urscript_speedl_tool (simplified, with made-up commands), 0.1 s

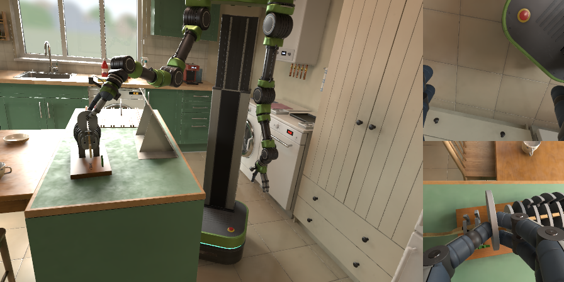R -449 310 1037, -56 82 -12, -37 -11 92, 0, tips 0 -8 145, 12 9 146, -12 9 146. L 375 798 1473, 4 100 -9, -39 10 91, 126, tips 0 75 145, 12 -74 147, -12 -74 147. Base. Camera 1427, 3 34 94, 100 -9 0

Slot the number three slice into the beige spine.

right: speedl(in_tool([-0.044, -0.004, 0.068, 0.00, 0.00, 0.00]), a=5)
right: rq_move(255)
right: set_thumb([0.000, 0.000, 0.000])
right: set_index([0.000, 0.000, 0.000])
right: set_middle([0.000, 0.000, 0.000])
left: speedl(in_tool([0.000, 0.000, 0.000, 0.00, 0.00, 0.00]), a=5)
left: rq_move(0)
left: set_thumb([0.000, 0.000, 0.000])
left: set_index([0.000, 0.000, 0.000])
left: set_middle([0.000, 0.000, 0.000])
set_base([0.000, 0.000, 0.00])
